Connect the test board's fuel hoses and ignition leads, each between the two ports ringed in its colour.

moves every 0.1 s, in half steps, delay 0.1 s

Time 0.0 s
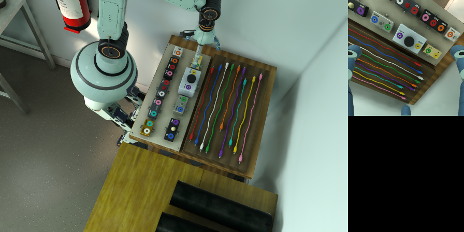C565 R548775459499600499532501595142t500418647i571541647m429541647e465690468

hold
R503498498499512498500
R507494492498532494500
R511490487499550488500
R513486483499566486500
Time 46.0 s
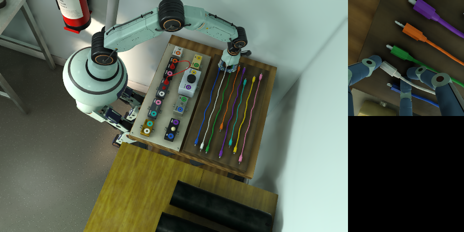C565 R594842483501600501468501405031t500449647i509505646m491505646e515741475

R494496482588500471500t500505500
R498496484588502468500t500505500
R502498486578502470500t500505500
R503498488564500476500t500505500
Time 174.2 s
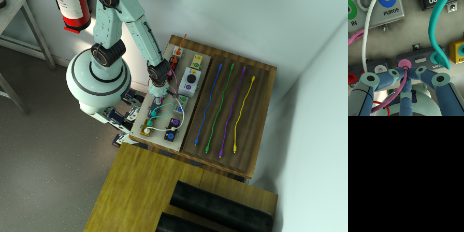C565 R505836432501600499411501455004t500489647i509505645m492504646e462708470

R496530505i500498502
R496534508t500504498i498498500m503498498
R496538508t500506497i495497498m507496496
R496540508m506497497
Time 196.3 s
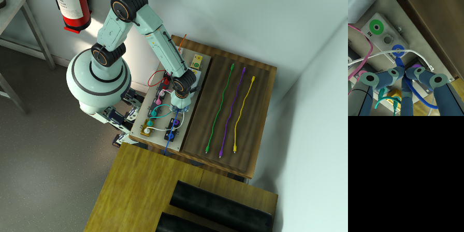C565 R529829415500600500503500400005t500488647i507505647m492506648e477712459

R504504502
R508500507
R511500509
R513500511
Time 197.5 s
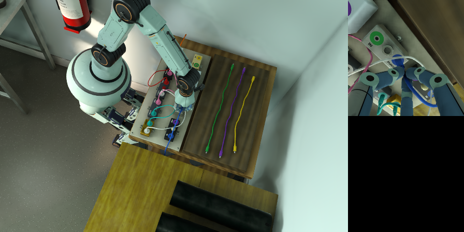C565 R533830418500600500503500400005t500488647i507505647m492506648e478713458

hold
hold
hold
hold
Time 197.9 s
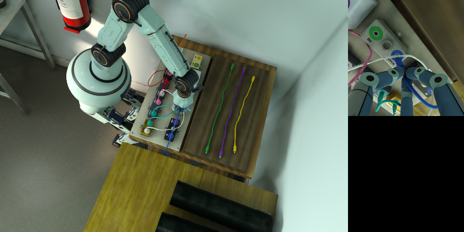C565 R532829416500600500503500400005t500488647i507505647m492506648e478713459

hold
R502500499
R503502498
R502504499
R499508498
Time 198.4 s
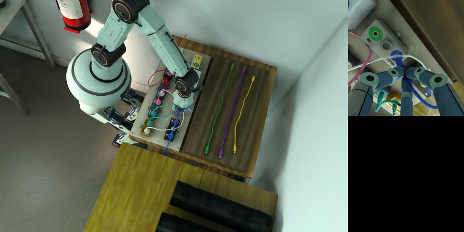C565 R532829416500600500503500400005t500488647i507505647m492506648e478713458

R496510498
R496510501
R502508509
R506506518t500504499
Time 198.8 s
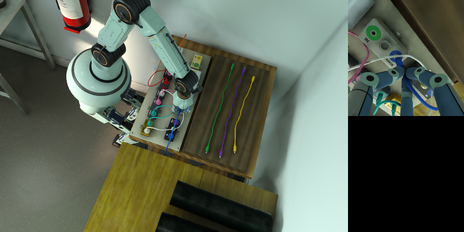C565 R532831416500600500503500400005t500488647i507505647m492506648e479713458

R503510515t500505498
R502512509t500505499i500499500
R502510509
R501508514t500499501
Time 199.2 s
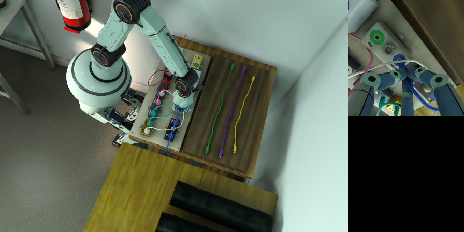C565 R532832418500600500503500400003t500493645i508506647m492508648e479713458

R499508518t500495502i498497498
R497508517t500490503i496495497m501490497
R500508510t500489503i495495497m503487495
R501506504i494496497m506487494
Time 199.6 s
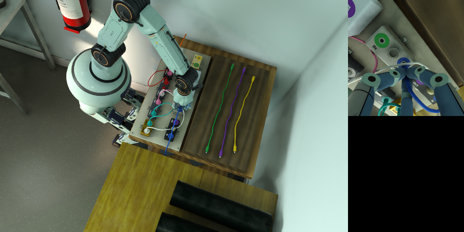C565 R532833421500600500503500400005t500489647i508503646m491506648e479713459

Rt500499501i494500499m508491495
Rt500508498i495503500m509498497
hold
Rt500509496i503503501m501508501
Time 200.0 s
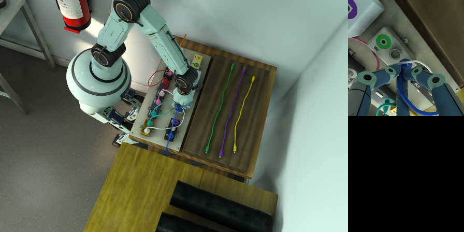C565 R532833422500600500503500400004t500483649i504502645m492498646e479713459

Rt500513494i506503502m501511501
Rt500517492i508501502m501513502
Rt500517491i509497501m500510501
Ri507491500m499502501
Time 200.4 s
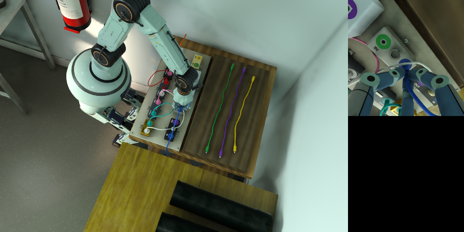C565 R532834422500600500503500400005t500492646i508509647m494510647e479713459

Rt500504497i500486497m497490499
Rt500491505i494492498m498479497
Rt500488507i493501499m500482497
Rt500491505i494506500m502494498
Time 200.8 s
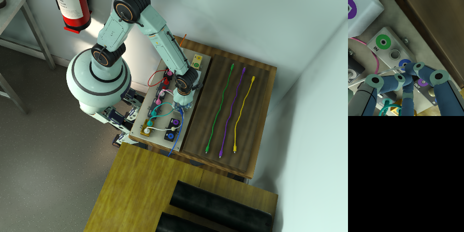C565 R532834422500600500503500400001t500500641i513497647m490506648e479713459

Rm504502499
R499502498t500496502m505504499
R498506497i497501499m504503499
R498510497
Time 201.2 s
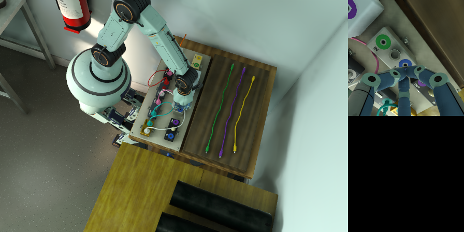C565 R532834422500600500503500400003t500491646i509503647m491503647e479713459

R497510500
R498510501
R498512501
R498512501
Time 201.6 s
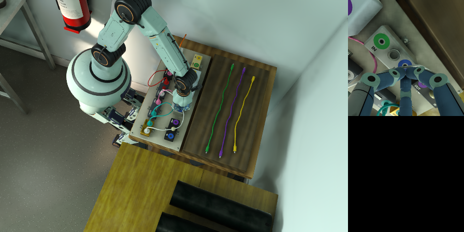C565 R532836421500600500503500400002t500490647i508504647m493504647e480714458

R498512501
R498510501
hold
hold
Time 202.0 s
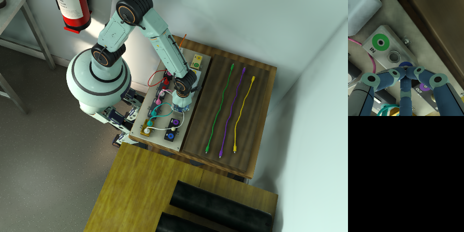C565 R531839422500600500503500400002t500490647i508504647m493504647e481714457

hold
R500496500
R503482498
R503474498
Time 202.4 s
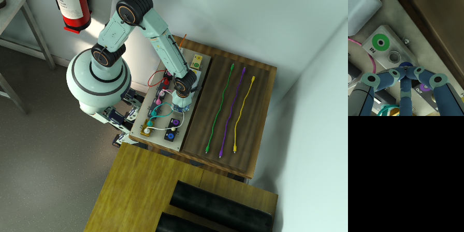C565 R531838422500600500503500400002t500490647i508504647m493504647e481714457

R502482499
hold
hold
hold
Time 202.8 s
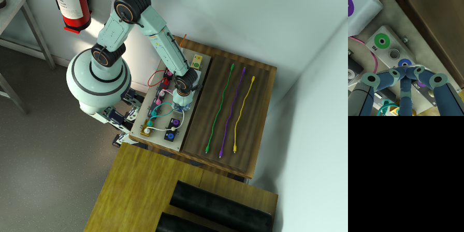C565 R532835421500600500503500400002t500490647i508504647m493504647e479713458

hold
hold
hold
hold
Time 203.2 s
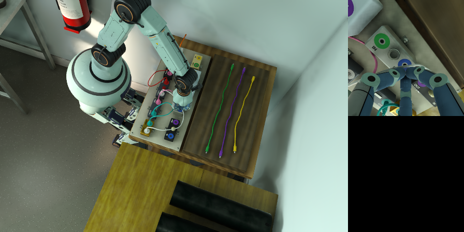C565 R532835421500600500503500400002t500490647i508504647m493504647e479713458

R500472500t500492500i508505500m492505500
R500440500t500480500i518511500m481511500
R499414496500502497500t500470500i527516500m472516500
R498402484499506496500t500465500i532519500m467519500
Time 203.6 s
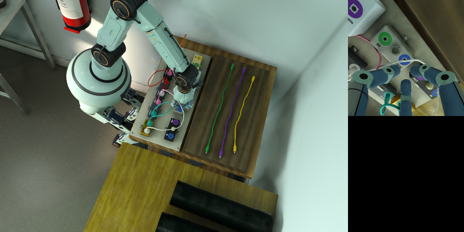C565 R532826421500600500503500400028t500476647i519510647m482510647e476712461

R497410455497518485500t500466500i531519500m469518500
R496430426495530476500t500478499
R492458404495540469500
R490482395496544464500
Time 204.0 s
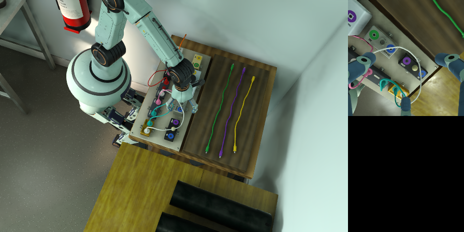C565 R532809409514599496486498401105t500438647i552530647m448530647e467709466

R485504392499546461500
R481522393501546457500
R477544401502544456500
R474560410506542458500
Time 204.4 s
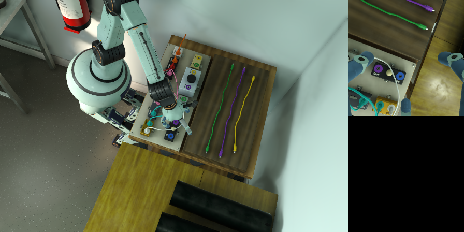C565 R530810387540591488455509411109t500437647i554532647m446531647e469710462

R472562421507536462500
R475556439506528468500
R481544457505522476500
R489528471504514485500
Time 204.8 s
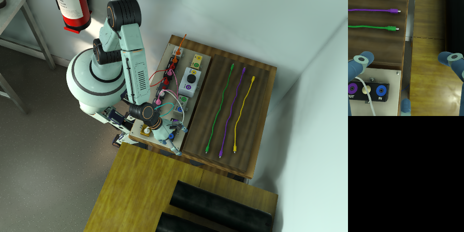C565 R525822371559579481439528426109t500437647i554532647m446531647e473714447

R494516485501508492500
R498510494
R500504500
R500502500502500499500
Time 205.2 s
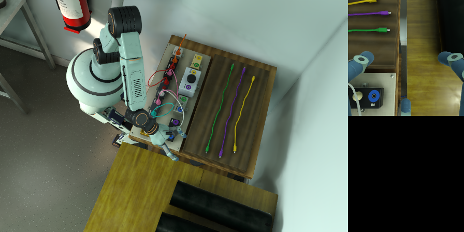C565 R524825368562576479437532429109t500437647i554532647m446531647e473716441

R500500500
R500500500500500500500
R496498501500502500500t500496500i504502500m496503500
R474490492504510505500t500483500i515508500m485509500
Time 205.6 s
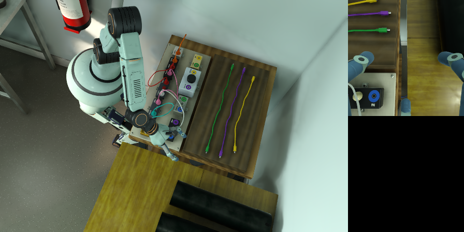C565 R524825368562575479437533430110t500437647i554532647m446531647e473716441

R447480482506522508500t500483500i516509499m484509499
R422470475510532510500t500489500i511506499m489506499
R406464470511540512500t500496500
R400462464509544513500
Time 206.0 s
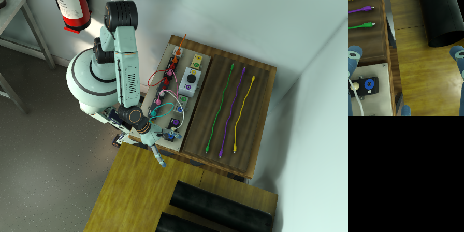C565 R510820363553580473423532445142t500419647i570541646m430540646e470714445

R396464467508546511500t500499500
R393468472505546511500
R391476476504548509500
R388486486502550509500
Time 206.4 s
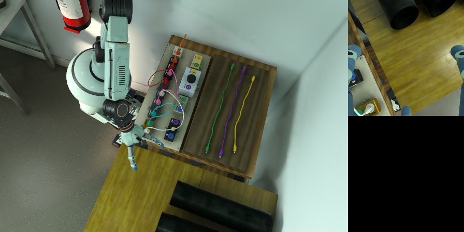C565 R487813356536585462407528475142t500418647i571541646m429541646e466711451

R386494494498548507500
R385504502496548505500
R382510507495548504500
R385514510492546503500
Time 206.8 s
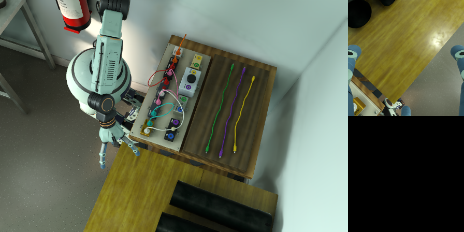C565 R462812355518586451404525509142t500418647i571541646m429541646e464710456

R385516512490548503500
R385516512488546501500
R388516513487544499500
R401516510487540499500
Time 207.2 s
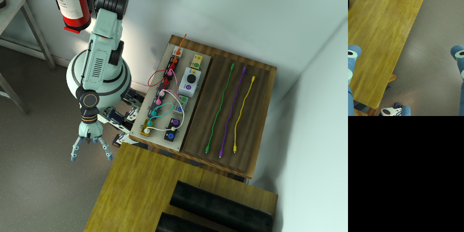C565 R437815357500581442412528539142t500418647i571541646m429541646e462709456

R414514511488534501500
R436510507491524502500
R456506505493516500500
R477502502496510501500
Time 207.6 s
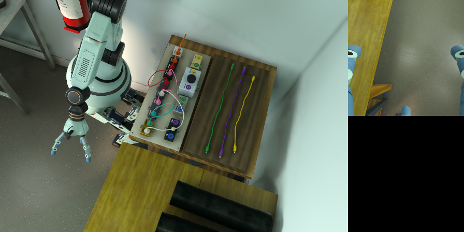C565 R420817358487577437423532555142t500418647i571541646m429541646e460709453

R491502502
R497500500
hold
R500500500
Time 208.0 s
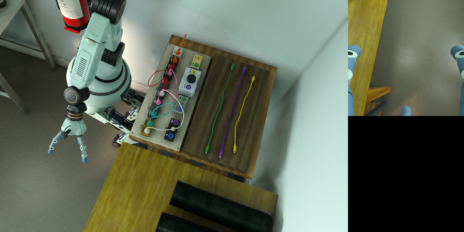C565 R418818358485576436424533557142t500418647i571541646m429541646e459710452

hold
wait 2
B498498500
B494494500
B490489500
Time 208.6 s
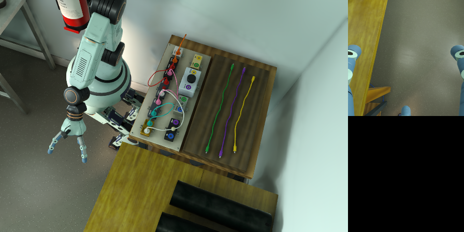C565 R418818358485576436424532557142t500418647i571541646m429541646e459710452

B487485500
B483481499
B480477499
B477474500
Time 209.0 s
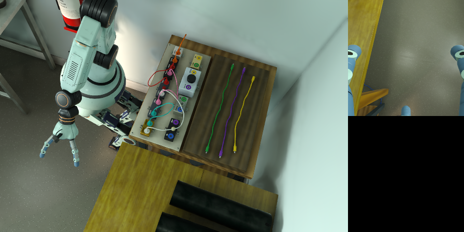C565 R409818354485576436424532557142t500418647i571541646m429541646e452710448

B474471500
B471469499
B469466499
B468464499
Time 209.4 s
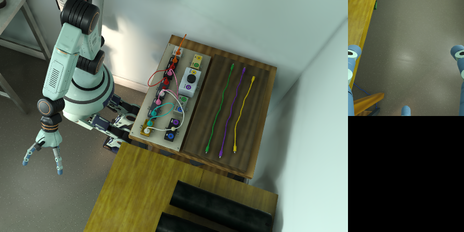C565 R394818345485576437425532557142t500418647i571541646m429541646e437710440

B467463499
B466462499
B465462500
B466463500
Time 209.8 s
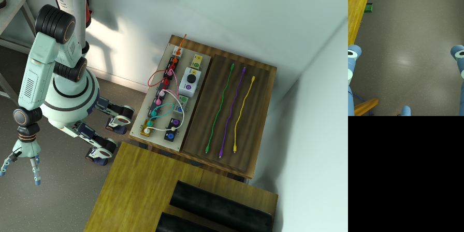C565 R374818334485576437425533557142t500418647i571541646m429541646e418710429

B467463499
B469465499
B470466499
B472469499
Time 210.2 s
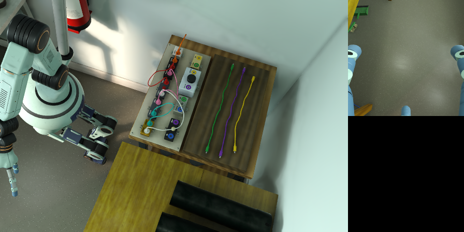C565 R356818323484576437425533557142t500418647i571541646m429541646e400710418

B474472500
B477475500
B480478500
B484482499
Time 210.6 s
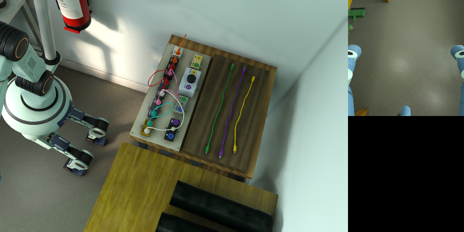C565 R341818315484576437425533557142t500418647i571541646m429541646e385710410

B487486499
B491490500
B495494500
hold
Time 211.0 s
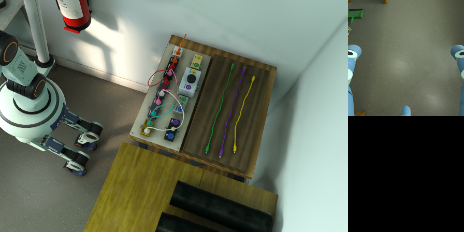C565 R334818312484576437425533557142t500418647i571541646m429541646e377710405

hold
hold
hold
hold
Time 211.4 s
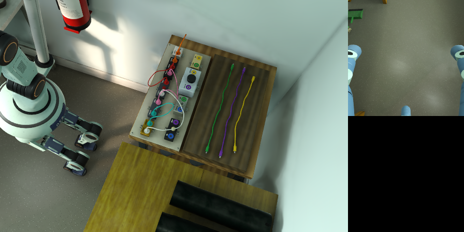C565 R334818312484576437425533558142t500418647i571541646m429541646e376710405

R500502500
R500510500e502510499
R500524500e504524499
R500538500e506538498
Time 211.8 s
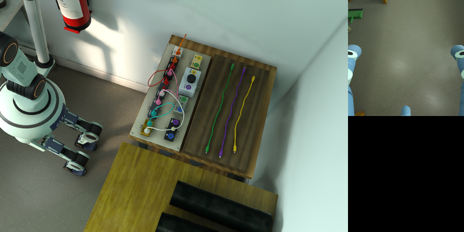C565 R334819312484576437425532558142t500418647i571541646m429541646e376710405

R500548500e507544492
R502554499e506546488
R502548499e508546491
R503542500e510546497
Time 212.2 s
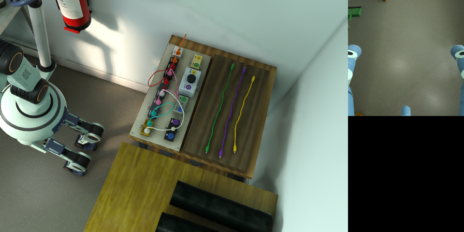C565 R335830312484576437425532558142t500418647i571541646m429541646e378719403

R501540502e512546499
R500540500e513546498
R500538500e513546498
R500540500e512546496
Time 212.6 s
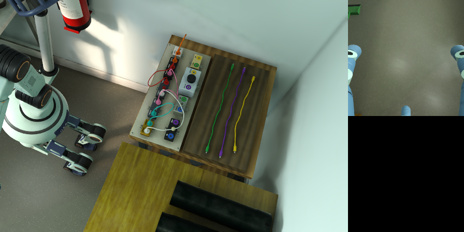C565 R335839312484576437425533558142t500418647i571541646m429541646e380729402

R500540500e513546498
R500540500e513546498
R498540501e512544496
R497536500e510542497
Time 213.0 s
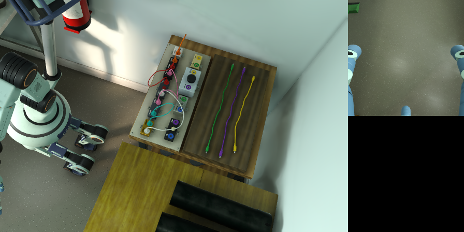C565 R335848312484576437425533558142t500418647i571541646m429541646e383739402

R499526498e508532501
R498512501e504516502
hold
hold
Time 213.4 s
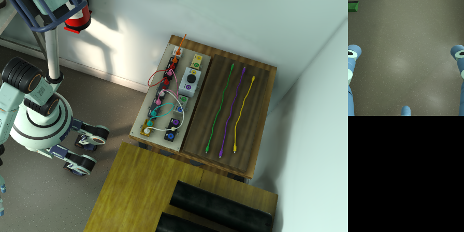C565 R334852312484576437425533557142t500418647i571541646m429541646e385746402

hold
hold
R502518503509488508500
R502534506517474517500
R503548508524464522500
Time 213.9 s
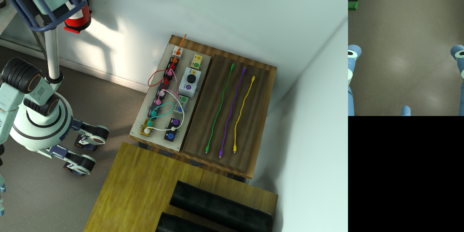C565 R334854312485577438422529556142t500418647i571541646m429541646e384746401

R505558511531456525500
R505562511532450526500
R504564512532446524500
R504564512531446522500
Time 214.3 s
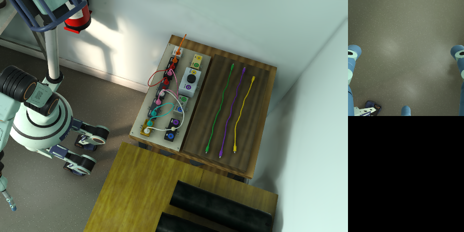C565 R335866315488586450405504531142t500418647i571541646m429541646e381748392

R505564514530446518500
R505564514529446516500
R504562512528444514500
R505564511528442512500
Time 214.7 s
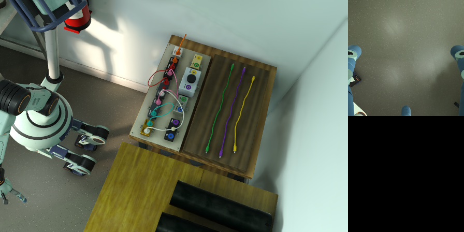C565 R336880318492594467401488489142t500418647i571541646m429541646e376753381

R505562511528444507500
R504564512526442505500
R504562512525442504500
R504556512523448501500
